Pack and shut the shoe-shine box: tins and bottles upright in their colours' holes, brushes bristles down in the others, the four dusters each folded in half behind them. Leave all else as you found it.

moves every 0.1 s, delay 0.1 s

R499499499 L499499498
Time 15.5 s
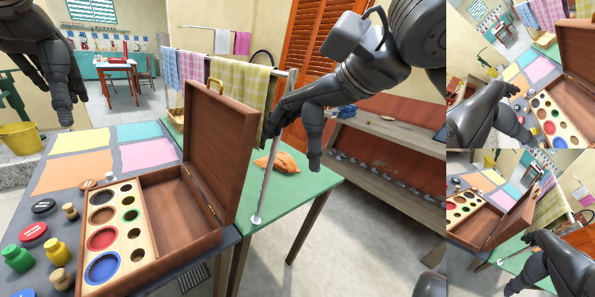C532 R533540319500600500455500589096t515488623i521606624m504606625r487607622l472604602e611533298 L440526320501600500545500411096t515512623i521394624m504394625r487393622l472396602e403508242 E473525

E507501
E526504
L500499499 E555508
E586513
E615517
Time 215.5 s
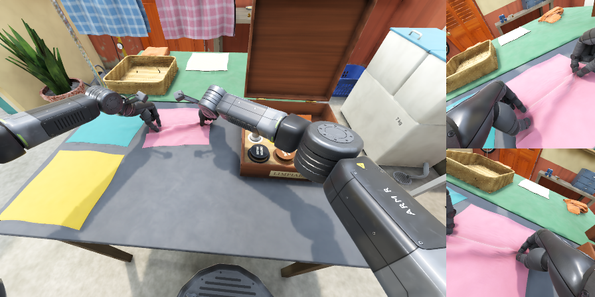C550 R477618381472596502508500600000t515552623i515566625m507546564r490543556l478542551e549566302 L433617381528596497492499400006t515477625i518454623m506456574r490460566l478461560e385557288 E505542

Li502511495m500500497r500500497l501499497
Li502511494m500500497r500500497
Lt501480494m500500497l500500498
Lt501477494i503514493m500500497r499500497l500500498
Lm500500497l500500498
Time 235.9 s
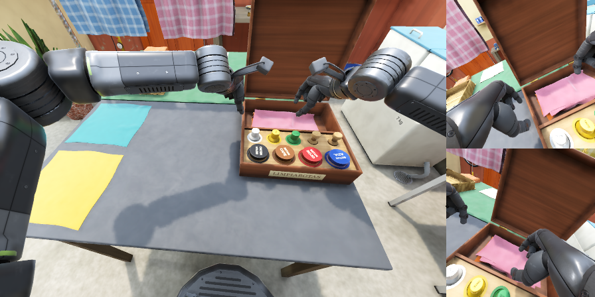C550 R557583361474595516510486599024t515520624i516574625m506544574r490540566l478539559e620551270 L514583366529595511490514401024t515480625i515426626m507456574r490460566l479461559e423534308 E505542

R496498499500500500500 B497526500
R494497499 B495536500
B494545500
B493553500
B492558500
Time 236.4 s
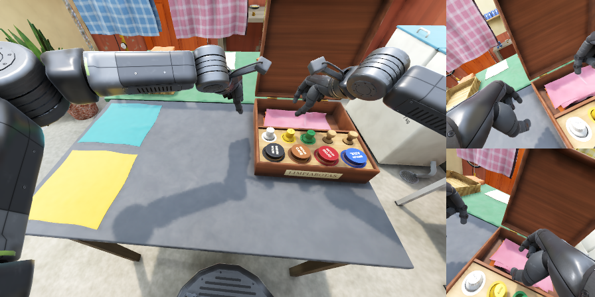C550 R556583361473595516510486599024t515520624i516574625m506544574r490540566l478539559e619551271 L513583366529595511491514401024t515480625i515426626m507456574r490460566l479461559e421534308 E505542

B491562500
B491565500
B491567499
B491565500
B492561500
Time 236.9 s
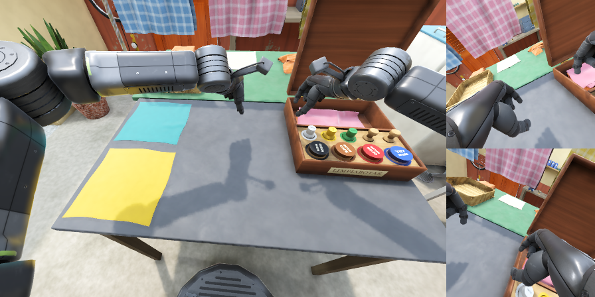C550 R557583361473595516510486599024t515520624i516574625m506544574r490540566l478539559e620551271 L514583366529595511490514401024t515480625i515426626m507456574r490460566l479461559e423534309 E505542

L501499499 B492558500
B493552500
B494543500
B495534500
B496525500
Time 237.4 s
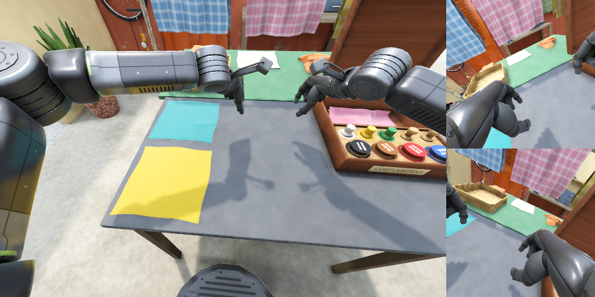C550 R558583361474595516510486599024t515520624i516574625m506544574r490540566l478539559e622551271 L514583366529595511490514401024t515480625i515426626m507456574r490460566l479461559e424534309 E505542

B498514500
hold
hold
hold
hold
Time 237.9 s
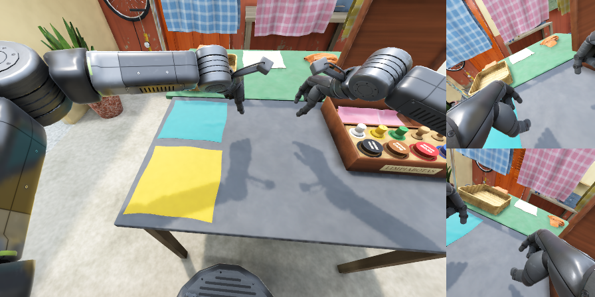C550 R558583362474595516510486599024t515520624i516574625m506544574r490540566l478539559e621551270 L514583366529595511490514401024t515480625i515426626m507456574r490460566l479461559e423534309 E505542

hold
hold
hold
hold
R495500497t500499500 L495500496
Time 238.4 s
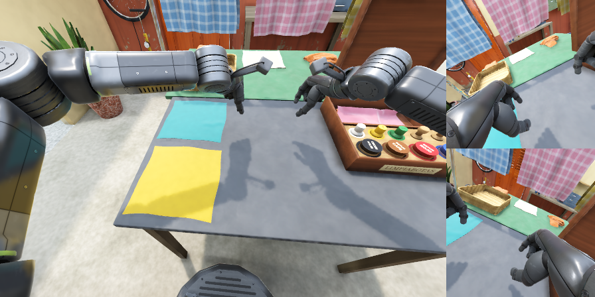C550 R557583361473595516510486599024t515520624i516574625m506544574r490540566l478539559e620551270 L514583366529595511490514401024t515480625i515426626m507456574r490460566l479461559e423534308 E505542

R490502493 L490502493t500501500i500499500
R484503490499500500500 L484503491499500500500
R480505488 L480505488
R475506485498500500500 L476507485498500500500
R470508481 L471509482498500500500
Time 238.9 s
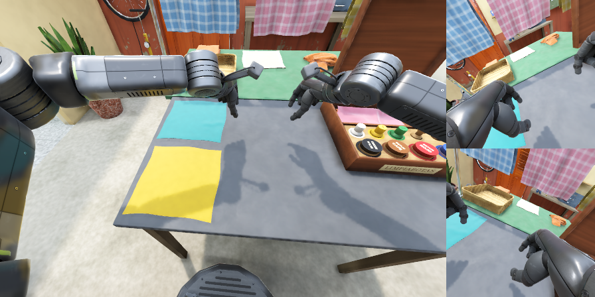C550 R552585358473595515510487599025t515519624i516574625m506544574r490540566l478539559e619552272 L508585363529595510490513401025t515481625i515425626m507456574r490460566l479461559e417535307 E505542

R465509479498499500500 L466510479498500500500e468504486
R462511477498499500500 L462511476497500500500e465503482
R460512475497499500500 L460511475497499500500e464504479
R459512475 L460512475497499500500
R460513475497500500500e479503520 L460512475497500501500
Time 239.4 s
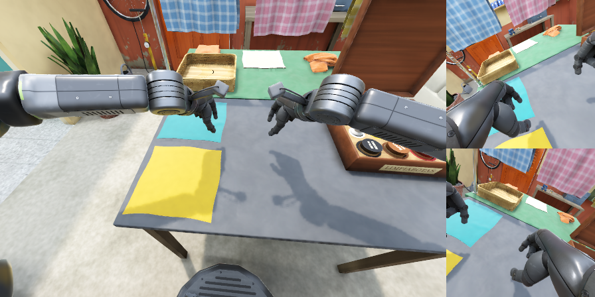C550 R533591347473596511509491599025t515519624i516574625m506544574r490540566l478539559e614554278 L490591351529596506491509401026t515481625i515425626m507456574r490460566l479461559e399537298 E505542

R460513475497500500500e476503521 L460513475497500501500
R460511475498499500500e473505521 L460512475497500500500
R459512474498499500500e470507521 L460512475497500500500
R459512474497499500500e467507521 L460512475497500501500
R460512475497500500500e464508520 L461512475497500501500
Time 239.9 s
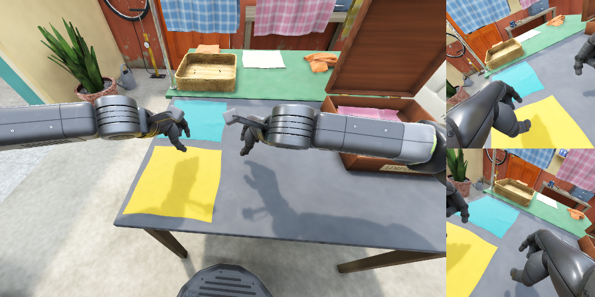C550 R512598333473596507509495600025t515519624i516574625m506544574r490540566l478539559e600557290 L468598338528596502492504400026t515481625i515425626m507456574r490460566l479461559e380542281 E505542

R463514476497500500500e465509517 L463513476497500500500
R466514478497499501500e467510513 L466514478497500500500
R472516482e472511510 L472516482
R478518485 L479517486
R485517490 L485517490
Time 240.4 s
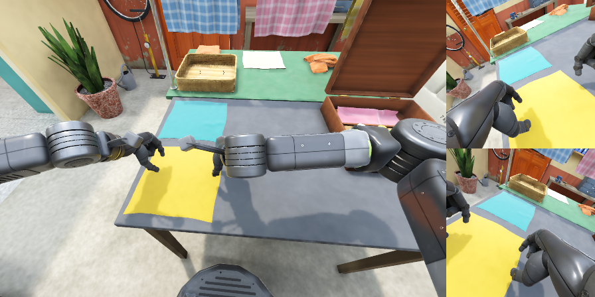C550 R492606322472596502508500600025t515519624i516574625m506544574r490540566l478539559e583562298 L449606327528596497492500400026t515481625i515425626m507456574r490460566l479461559e368549260 E505542

R490515493 L490514493
R495511496500500500500 L494511495
R498506497 L497506497
R499502498 L499503498
L501500499
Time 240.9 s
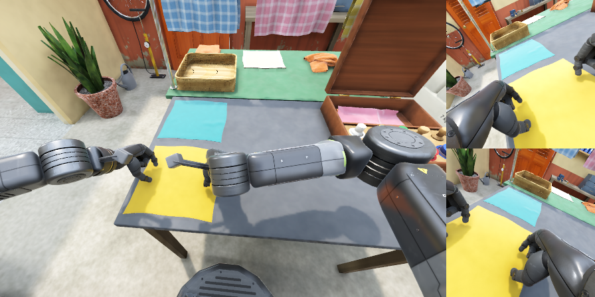C550 R487613318473596502508501600025t515519624i516574625m506544574r490540566l478539559e577567299 L443613323528596497492499400026t515481625i515425626m507456574r490460566l479461559e365552254 E505542

R501499499
hold
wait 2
R502499499
L502498500
R502499499
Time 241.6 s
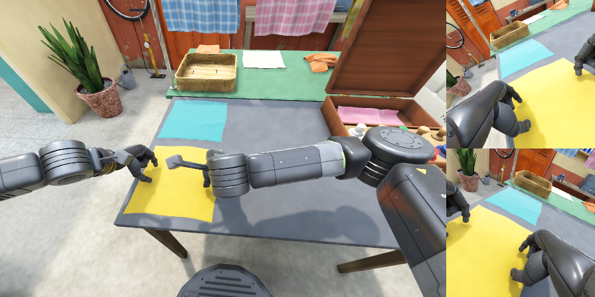C550 R487613318473596502508501600025t515519624i516574625m506544574r490540566l478539559e577567299 L443614323528596497492499400026t515481625i515425626m507456574r490460566l479461559e365552254 E505542

L502499499
hold
hold
R501501499 L500500499
R501502499 L500502499
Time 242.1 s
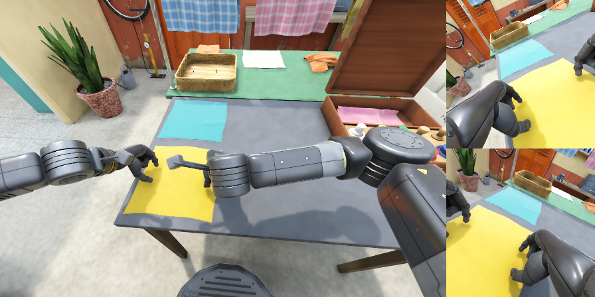C550 R487614318473596502508501600025t515519624i516574625m506544574r490540566l478539559e578567299 L444614323528596497492499400026t515481625i515425626m507456574r490460566l479461559e365552254 E505542

R500504500 L500504500
R500506500 L500506500499500500500
R500507500 L500507500
R500507500 L500506500
R500505499 L500504499
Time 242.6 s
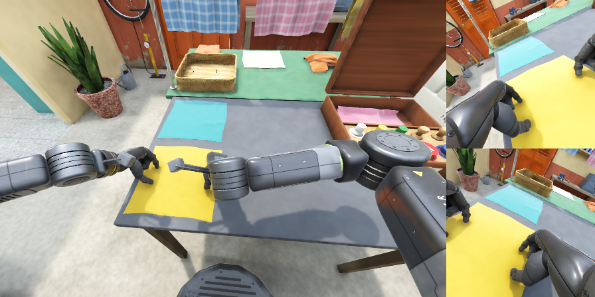C550 R487617319473596501508501600025t515519624i516574625m506544574r490540566l478539559e577569299 L443617323528596496492498400026t515481625i515425626m507456574r490460566l479461559e366552255 E505542

R501503499 L500503499
Ri499501500
hold
L501503499
Ri499500501 Lt500499500
Rt501502501i500499501 Lt500496500i500503500
Rt501504500i500496500 Lt500494500i500505500
Ri500494500
Rt500505500 Li500506500
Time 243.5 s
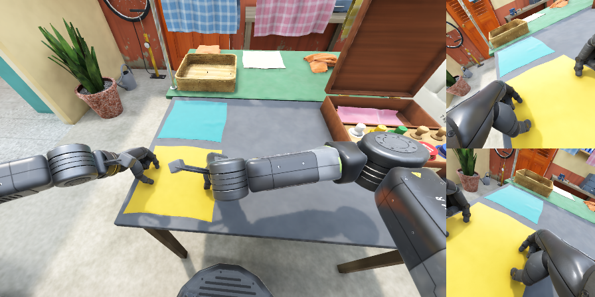C550 R486617319472596502507500600024t515520625i515574626m506544574r490540566l478539559e577570299 L443617324528596497492499400025t515481625i515426626m507456574r490460566l479461559e366552256 E505542

Ri500498500 Lt500493500i500507500
Rt500504500 Lt500498499i500507499
Rt500505500 Li500509499
hold
Rt500505500
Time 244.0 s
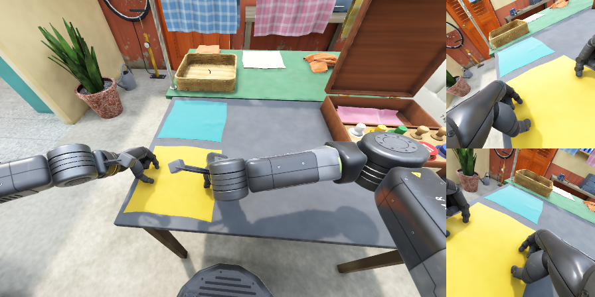C550 R486617319472596502508500600020t515524625i515574626m506544574r490540566l478539559e577570299 L443617324528596497492500400022t515480624i515428626m507456574r490460566l479461559e365552256 E505542

Rt500506499 Li501508499
Rt500507499 Lt500501500i501509499
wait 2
Rt500504500 Li501509499
Li501510499
hold
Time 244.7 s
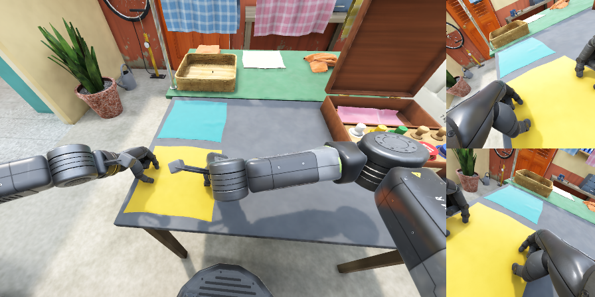C550 R486617319472596502508500600014t516529625i515573626m506544574r490540566l478539559e577570299 L443617324528596498492500400022t515480624i515430627m507456574r490460566l479461559e366552255 E505542

Rt500505500 Li501511499
Li501511499
Rt500506499 Li501512498
Rt500507499 Li501514498
Li501513498
Li501512498
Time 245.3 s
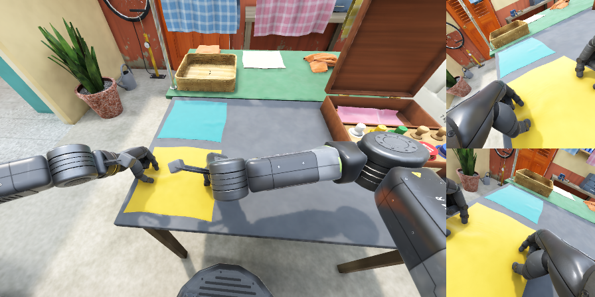C550 R486617319472596502507500600013t516531625i515574626m506544574r490540566l478539559e577570299 L443617324528596498492500400020t515480624i515434627m507456574r490460566l479461559e365552255 E505542

Rt500507499 Li501512498
Li501511498
Rt500508499 Li502511498
Li502511497
Rt500508499 Li502511497
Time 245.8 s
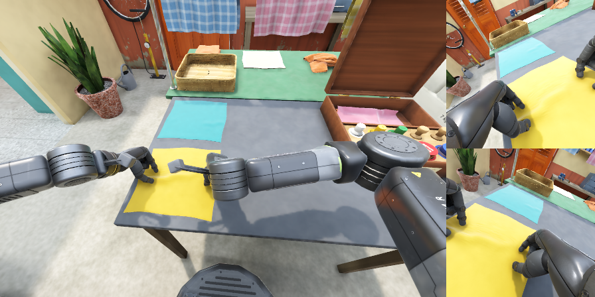C550 R486617319472596501507501600011t515533626i515573626m506544574r490540566l478539559e577570299 L443617324528596498492500400016t515480624i516442627m507456574r490460566l479461559e365552256 E505542

Rt500509499 Lt500491499i502513496m500500499l500500499
Rt500510498 Lt501482496i503519492m500500497r500500497l501500498
Rt500512498 Lt502475494i504523489l501500497
Lt502476493i503517490m500500497r500500497
Lt502477494i503516491m500500497r500500497l501500497
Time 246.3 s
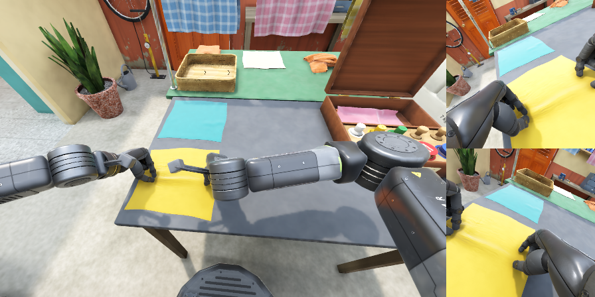C550 R486617318472596501507501600008t515535626i515573626m506544574r490540566l478539559e577570300 L443618324528596497492499400000t516473623i519459622m507456572r490460564l479461558e366552256 E505542

Rt500511498 Lt502483495i502510494m500500497r500500497
Rt500511496i500493498 Lt502479494i502511493m500500497r500500497l500500498
Rt501520492i501484496m500500498r500500498l501500498 Lt503478493i503513492m500500497r500500497l500500498
Rt502529487i503477493m500500497r500500497 Lt503477493m500500497l500499498
Rt502523489i503481494m500500497r500500497l501500497 Lm500500497r499499498l500499498
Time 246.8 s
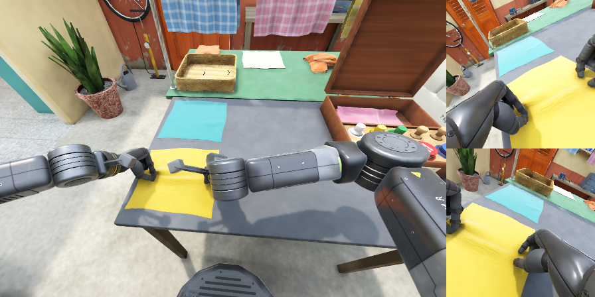C550 R486618319472596501507501600000t516544624i516565624m506544573r490540566l479539559e577570299 L443617324528596496492499400000t514469623i519462621m507456567r491460559l479461554e366552256 E505542

Rm500500497r500500497 Lt503477492m500500497
R501500500t502519491m500500497r500500497l500500498 L501499500500500500500m500499498r500499499l500499499
Rm500500497r500500497l500500498 Lr500499499l500499499
Rm500500497r500500497l500501498 L501500501r500499499l500499499
Rm500500497r500500497l500501498 Lr500499499l500499499
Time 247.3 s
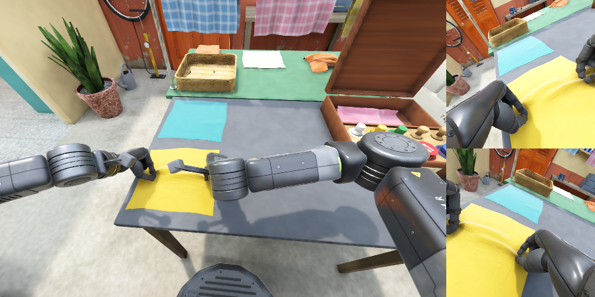C550 R486617319472596502508500600000t516548623i516562624m506544568r490540561l479540555e577570299 L443617323528596496492498400000t513468623i519462621m507455563r490459557l479459552e366552255 E505542

Rm500500497r500501497l500501498 Lr500499499
Rm500500497l500501498 Lr500498499
Rm500501498 L500499500
Rm500501498r499501499l500501499 L500497500
L500494500
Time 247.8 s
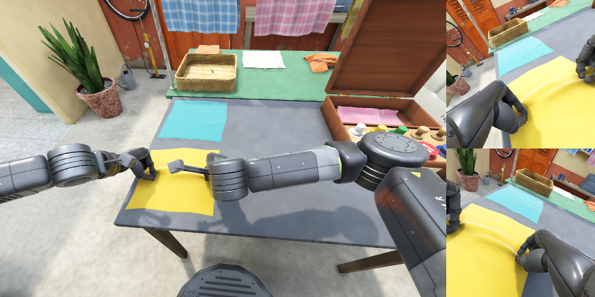C550 R486617319472596502508500600000t516548623i516562624m507544564r490540557l478541552e577570299 L443617323528596496492498400000t513468623i519462621m507455563r490457556l478458551e366552255 E505542

Rt502520490r500501499 L501489499499500501500
Rr500502499 L501487498
L501489499
L500493499
hold
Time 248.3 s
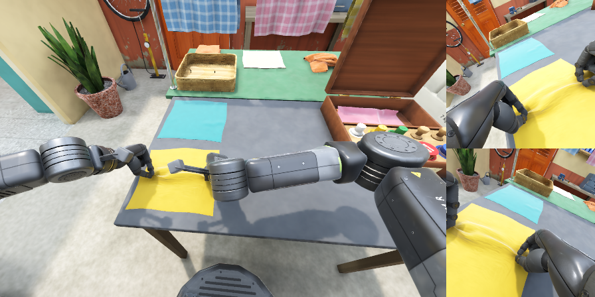C550 R486617319472596502508500600000t516548623i516562624m507545562r490542556l478542551e577570299 L443613323527596495492497400000t512467623i519461621m507455563r490457556l478458551e365552255 E505542

Lt505480493i502510494m500500499
Lt504489497i501502499m500499497r499499498l500499499
Lt503498500i500493503l500499498
Lt502501500i499492502m500500501r499500500l500500501
Li499494502m500501504r500502502
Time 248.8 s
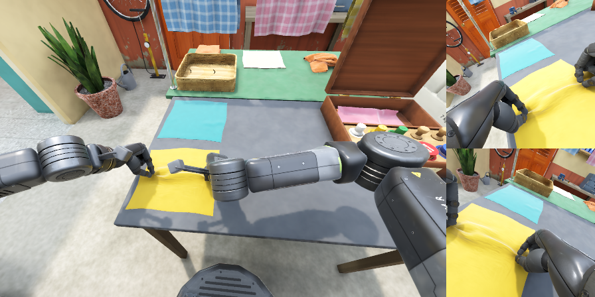C550 R486617319472596502508500600000t516548623i516562624m507545562r490543556l478542551e577570299 L443612323527596495492497400000t513466623i521458623m507454560r490456554l478458550e365552254 E505542

Lt501504501i499494502m500501505r500502504l500500503
Lt501510501i497482503m500502507l501501503
Lt501516501i497472501m500502508r500502507l501503506
Lt500515501i497474500m500501508r500501505l501502504
Lt500509500
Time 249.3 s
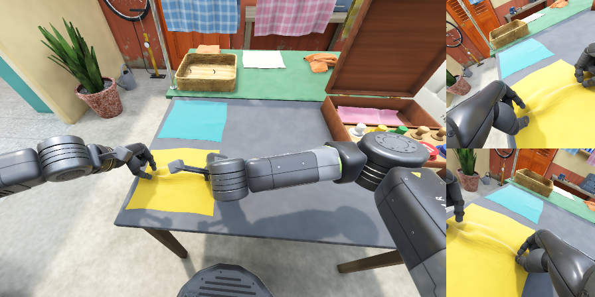C550 R486617319472596502508500600000t516548623i516562624m507545562r490543556l478542551e577570299 L443612323527596495492497400014t515476624i517437627m507457569r490459560l478459554e365552254 E505542

Lr500500502l500500502
Li500499500r500500502
Lr500500502
Lr500500502l501500501
Ll501500501
hold
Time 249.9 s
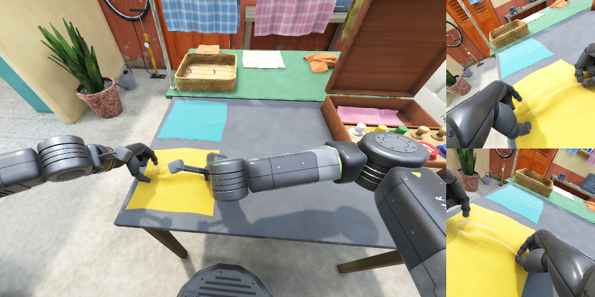C550 R486617319472596502508500600000t516548623i516562624m507545562r490543556l478542551e577570299 L443612323527596495492497400031t514485624i516422626m507457574r490459566l479461559e365552254 E505542

hold
L500499499
hold
hold
L501499499
L501500498
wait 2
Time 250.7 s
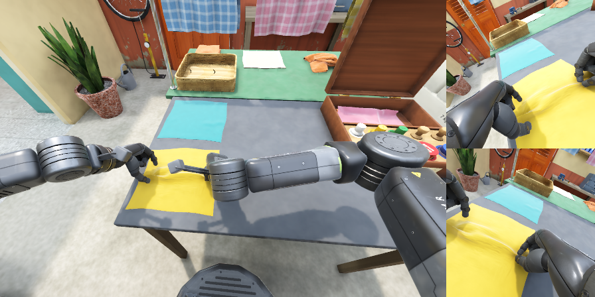C550 R486617319472596502508500600000t516548623i516562624m507545562r490543556l478542551e577570299 L443612323527596495492497400031t514485624i516422626m507457574r490459566l479461559e365552254 E505542

L500499499
hold
hold
L501499499
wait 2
L501501499
L501503499
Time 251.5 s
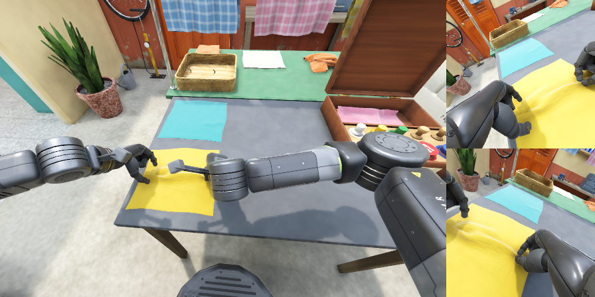C550 R486617319472596502508500600000t516548623i516562624m507545562r490543556l478542551e577570299 L443612322527596495492497400031t514485624i516422626m507457574r490459566l479461559e365552253 E505542

L501505500
L500507500
L500508499
L501508499
L501506500
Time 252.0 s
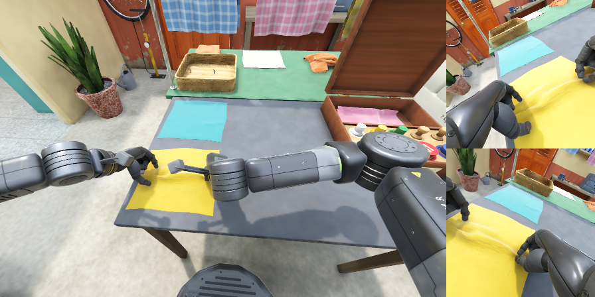C550 R486617319472596502508500600000t516548623i516562624m507545562r490543556l478542551e577570299 L443616322527596495492497400031t514485624i516422626m507457574r490459566l479461559e365552254 E505542

L501504500
hold
Li499499499
hold
Li499498500
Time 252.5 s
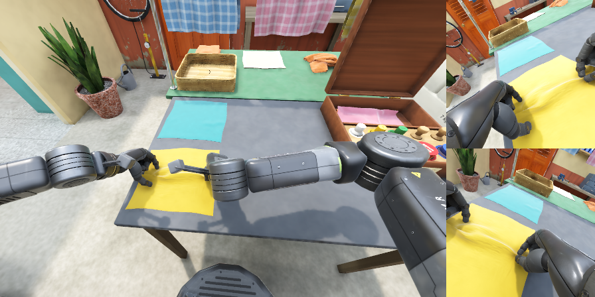C550 R486617319472596502508500600000t516548623i516562624m507545562r490543556l478542551e577570299 L443617323527596496492498400030t514485624i515423625m507457574r490459566l479461559e365553255 E505542

hold
Lt501500500
hold
Lt501495500i500503500
Li500504500
hold
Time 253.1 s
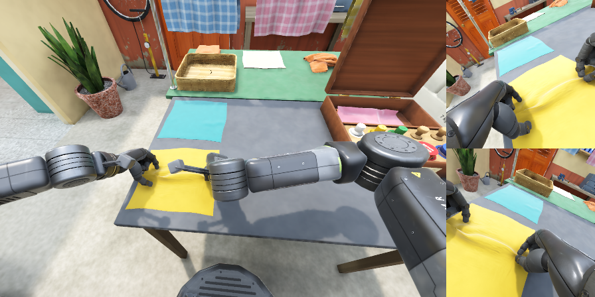C550 R486617319472596502508500600000t516548623i516562624m507545562r490543556l478542551e577570299 L443617323527596496492498400028t515483624i515423625m507457574r490459566l479461559e365553255 E505542

Lt500496500i500504500
Li500504500
Lt500497500
Lt500497500i500499500
Lt500496500
hold
Lt500496500
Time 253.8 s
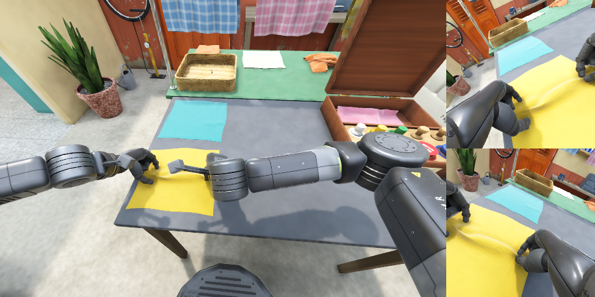C550 R486617319472596502508500600000t516548623i516562624m507545562r490543556l478542551e577570299 L443617323527596496492498400022t516477624i515423625m507457574r490459566l479461559e365553255 E505542

hold
Lt500496500
Lt500495500
hold
Lt500494499
Lt500494498i500505500
Lt500487497i501512499m500500498r500500498l500500498
Lt501483495i502519497m500500497r500500497
Lt501485496m500500497l501500497
